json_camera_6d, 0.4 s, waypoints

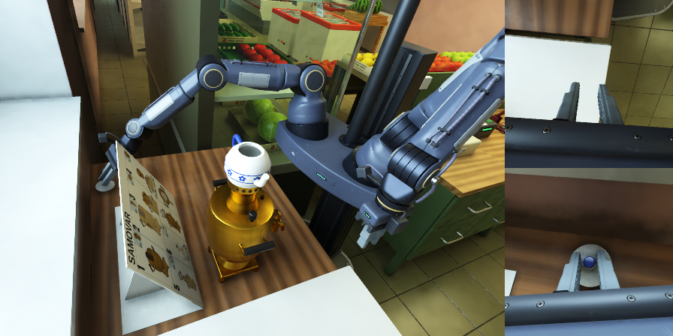R -521 42 998, -62 77 13, -58 -56 59, 20. L 274 171 671, -13 78 62, 91 -16 39, 24. Base. Camera 752, 14 -78 -61
{"right": {"position": [-0.521, 0.042, 0.998], "rotation": [-0.533, -0.288, -0.795, -0.577, -0.563, 0.591], "gripper": 0.020}, "left": {"position": [0.274, 0.171, 0.671], "rotation": [-0.398, -0.608, 0.686, 0.909, -0.159, 0.386], "gripper": 0.024}, "base": [0.000, 0.000, 0.000]}

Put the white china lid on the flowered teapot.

{"right": {"position": [-0.520, 0.038, 0.994], "rotation": [-0.532, -0.289, -0.796, -0.577, -0.564, 0.591], "gripper": 0.000}, "left": {"position": [0.274, 0.171, 0.671], "rotation": [-0.398, -0.609, 0.686, 0.909, -0.159, 0.386], "gripper": 0.024}, "base": [0.000, 0.000, 0.000]}
